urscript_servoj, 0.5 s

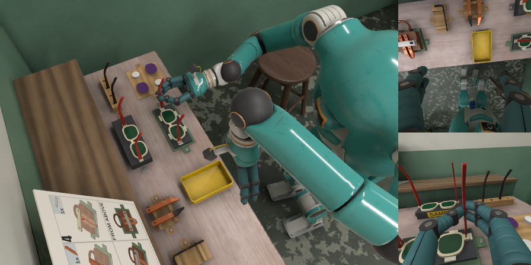R joints 33 46 -11 131 -11 -54 143, 588 -253 88, 99 4 -12, 4 -100 -1, 0, tips 0 -7 144, 12 7 146, -12 7 147. L joints 144 62 -85 94 -62 98 -26, 493 116 243, 0 0 -100, 0 -100 0, 126, tips 0 75 145, 12 -74 147, -12 -74 147. Torso joints 360. Base. Camera 677 396 934, -16 -49 -86, -95 31 0
servoj([0.5775, 0.7993, -0.1867, 2.2950, -0.1851, -0.9476, 2.4886]) # right
rq_move(255) # right
set_thumb([0.000, -0.007, 0.144]) # right
set_index([0.012, 0.007, 0.146]) # right
set_middle([-0.012, 0.007, 0.147]) # right
servoj([2.5062, 1.0779, -1.4860, 1.6353, -1.0761, 1.7049, -0.4551]) # left
rq_move(0) # left
set_thumb([0.000, 0.075, 0.145]) # left
set_index([0.012, -0.074, 0.147]) # left
set_middle([-0.012, -0.074, 0.147]) # left
set_torso([0.360])
set_base([0.000, 0.000, 0.0000])

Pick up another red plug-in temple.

servoj([0.5750, 0.8021, -0.2002, 2.2791, -0.2039, -0.9303, 2.5076]) # right
set_thumb([0.000, 0.028, 0.117]) # right
set_index([0.012, -0.023, 0.127]) # right
set_middle([-0.012, -0.024, 0.127]) # right
servoj([2.5080, 1.0783, -1.4852, 1.6346, -1.0756, 1.7063, -0.4550]) # left
set_base([0.000, 0.000, -0.0002])
